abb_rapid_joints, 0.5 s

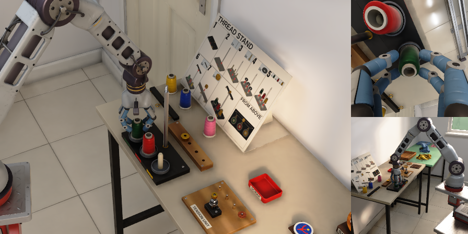R joints 64 36 110 0 33 -146, 505 -473 77, 0 -1 -100, 13 99 -1, 33, tips 19 -25 146, 18 24 146, -18 23 146, -18 -24 146. Torso joints 420. Camera -892 -281 1363, 73 -17 -66, -20 -98 3
MoveAbsJ [64.2,36.1,110.3,-0.3,33.3,-146.2], vmax, fine, tool0;
g_MoveTo 33.2;
Set_thumb [18.8,-25.1,145.8];
Set_index [18.4,24.2,145.9];
Set_middle [-18.4,23.4,145.5];
Set_ring [-18.4,-24.2,145.9];
Set_torso [420.5];

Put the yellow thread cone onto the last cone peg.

MoveAbsJ [64.0,33.8,109.3,-0.3,36.7,-146.1], vmax, fine, tool0;
g_MoveTo 40.1;
Set_thumb [18.8,-29.2,146.6];
Set_index [18.4,29.4,146.2];
Set_middle [-18.4,29.2,146.4];
Set_ring [-18.4,-29.5,146.7];
